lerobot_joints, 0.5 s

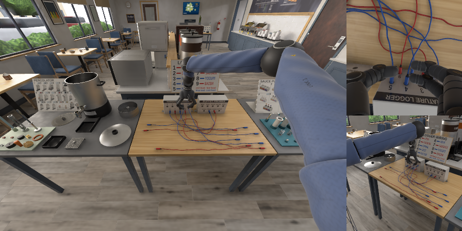R joints 102 20 -114 76 -71 12 52, 939 -103 126, 8 1 -100, -8 100 0, 23, tips 0 -24 158, 15 22 160, -15 22 160. Torso joints 685. Base. Camera 143 -6 710, 77 0 -64, 0 -100 0
{"j1.pos": 102.1, "j2.pos": 19.5, "j3.pos": -113.6, "j4.pos": 75.6, "j5.pos": -70.9, "j6.pos": 11.7, "j7.pos": 52.1, "grip.pos": 15, "thumb_x.pos": 0.0, "thumb_y.pos": -23.7, "thumb_z.pos": 158.1, "index_x.pos": 15.2, "index_y.pos": 22.1, "index_z.pos": 159.7, "middle_x.pos": -15.2, "middle_y.pos": 21.9, "middle_z.pos": 160.1, "t1.pos": 684.8, "forward.pos": 0.0, "left.pos": 0.0, "turn_left.pos": 0.0}

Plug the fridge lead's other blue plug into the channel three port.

{"j1.pos": 104.4, "j2.pos": 11.8, "j3.pos": -116.4, "j4.pos": 79.2, "j5.pos": -66.3, "j6.pos": 15.9, "j7.pos": 25.2, "grip.pos": 19, "thumb_x.pos": 0.0, "thumb_y.pos": -26.8, "thumb_z.pos": 158.2, "index_x.pos": 15.2, "index_y.pos": 25.3, "index_z.pos": 159.7, "middle_x.pos": -15.2, "middle_y.pos": 25.8, "middle_z.pos": 160.1, "t1.pos": 684.6, "forward.pos": 0.0, "left.pos": 0.0, "turn_left.pos": 0.0}
